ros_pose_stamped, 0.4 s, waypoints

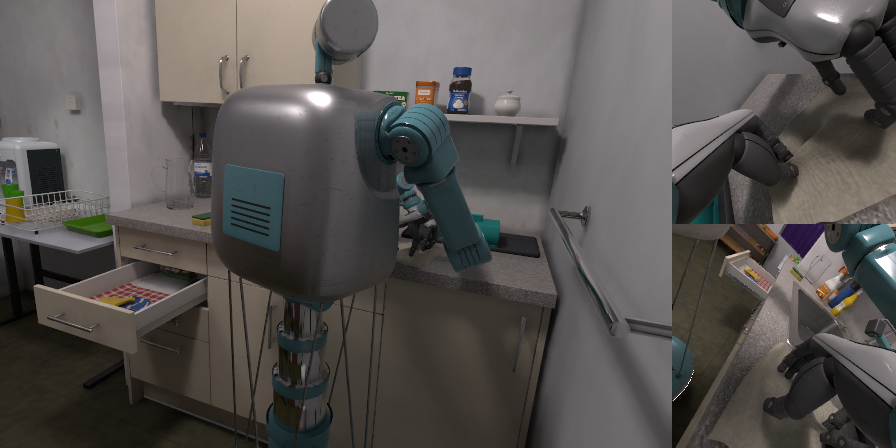R 409 -30 326, 0 1 -100, -1 100 1, 42, tips 15 18 125, 21 75 125, 4 75 125. L 531 -35 310, 0 -1 -100, -1 100 -1, 2, tips 13 -33 125, 18 -49 125, 5 -51 124. Base. Camera -669 -625 706, 76 61 -25, 64 -77 5
right_pose: {position: {x: 0.4086, y: -0.0301, z: 0.3260}, orientation: {x: -0.006, y: 1.000, z: 0.007, w: 0.001}}
right_gripper: {position: 0.0423}
right_thumb: {thumb_x: 0.0151, thumb_y: 0.0179, thumb_z: 0.1247}
right_index: {index_x: 0.0212, index_y: 0.0753, index_z: 0.1254}
right_middle: {middle_x: 0.0040, middle_y: 0.0751, middle_z: 0.1252}
left_pose: {position: {x: 0.5308, y: -0.0345, z: 0.3103}, orientation: {x: 0.005, y: -1.000, z: 0.006, w: 0.001}}
left_gripper: {position: 0.0019}
left_thumb: {thumb_x: 0.0135, thumb_y: -0.0330, thumb_z: 0.1248}
left_index: {index_x: 0.0177, index_y: -0.0490, index_z: 0.1248}
left_middle: {middle_x: 0.0047, middle_y: -0.0510, middle_z: 0.1240}
base: {forward: 0.0000, left: 0.0000, turn_left: 0.000}

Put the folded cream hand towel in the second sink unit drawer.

right_pose: {position: {x: 0.4124, y: -0.0322, z: 0.3140}, orientation: {x: -0.006, y: 1.000, z: 0.001, w: -0.001}}
right_gripper: {position: 0.0418}
right_thumb: {thumb_x: 0.0151, thumb_y: 0.0187, thumb_z: 0.1250}
right_index: {index_x: 0.0211, index_y: 0.0755, index_z: 0.1251}
right_middle: {middle_x: 0.0040, middle_y: 0.0750, middle_z: 0.1247}
left_pose: {position: {x: 0.5307, y: -0.0337, z: 0.3065}, orientation: {x: 0.005, y: -1.000, z: 0.005, w: 0.002}}
left_gripper: {position: 0.0000}
left_thumb: {thumb_x: 0.0178, thumb_y: -0.0574, thumb_z: 0.1159}
left_index: {index_x: 0.0195, index_y: -0.0353, index_z: 0.1190}
left_middle: {middle_x: 0.0048, middle_y: -0.0468, middle_z: 0.1221}
base: {forward: -0.0002, left: 0.0000, turn_left: 0.000}
